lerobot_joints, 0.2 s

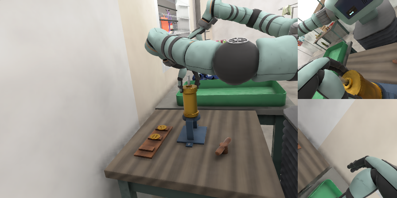R joints 108 91 -69 114 112 -91 78, 539 -279 294, 0 0 -100, 100 0 0, 81, tips 13 -10 103, 18 89 104, 3 90 105. L joints 101 33 -60 61 164 -122 -41, 541 21 197, 0 -1 -100, 74 67 -1, 51, tips 12 -7 105, 17 -71 105, 4 -70 105. Torso joints 151. Camera 459 693 391, 32 -89 -31, -95 -29 -14
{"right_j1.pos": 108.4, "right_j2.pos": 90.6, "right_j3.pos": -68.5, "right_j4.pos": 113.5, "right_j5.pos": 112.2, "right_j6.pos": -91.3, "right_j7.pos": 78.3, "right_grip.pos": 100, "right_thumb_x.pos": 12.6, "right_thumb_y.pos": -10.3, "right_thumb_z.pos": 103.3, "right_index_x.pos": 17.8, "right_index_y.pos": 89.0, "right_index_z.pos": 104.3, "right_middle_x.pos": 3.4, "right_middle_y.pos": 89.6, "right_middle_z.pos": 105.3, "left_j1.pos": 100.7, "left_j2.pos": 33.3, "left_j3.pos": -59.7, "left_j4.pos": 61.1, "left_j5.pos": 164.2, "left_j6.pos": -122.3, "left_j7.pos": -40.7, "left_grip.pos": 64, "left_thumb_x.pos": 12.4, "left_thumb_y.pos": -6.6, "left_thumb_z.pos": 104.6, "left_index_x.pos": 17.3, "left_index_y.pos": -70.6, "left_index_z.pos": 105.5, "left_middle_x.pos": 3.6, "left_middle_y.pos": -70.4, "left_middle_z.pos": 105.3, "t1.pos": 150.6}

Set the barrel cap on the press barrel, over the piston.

{"right_j1.pos": 108.4, "right_j2.pos": 90.5, "right_j3.pos": -68.5, "right_j4.pos": 113.4, "right_j5.pos": 112.2, "right_j6.pos": -91.3, "right_j7.pos": 78.3, "right_grip.pos": 100, "right_thumb_x.pos": 12.6, "right_thumb_y.pos": -10.3, "right_thumb_z.pos": 103.3, "right_index_x.pos": 17.8, "right_index_y.pos": 89.0, "right_index_z.pos": 104.3, "right_middle_x.pos": 3.4, "right_middle_y.pos": 89.6, "right_middle_z.pos": 105.3, "left_j1.pos": 100.8, "left_j2.pos": 33.5, "left_j3.pos": -59.9, "left_j4.pos": 61.3, "left_j5.pos": 163.8, "left_j6.pos": -122.1, "left_j7.pos": -40.2, "left_grip.pos": 45, "left_thumb_x.pos": 13.3, "left_thumb_y.pos": -20.7, "left_thumb_z.pos": 103.6, "left_index_x.pos": 17.1, "left_index_y.pos": -59.8, "left_index_z.pos": 104.4, "left_middle_x.pos": 3.5, "left_middle_y.pos": -64.0, "left_middle_z.pos": 104.4, "t1.pos": 150.6}
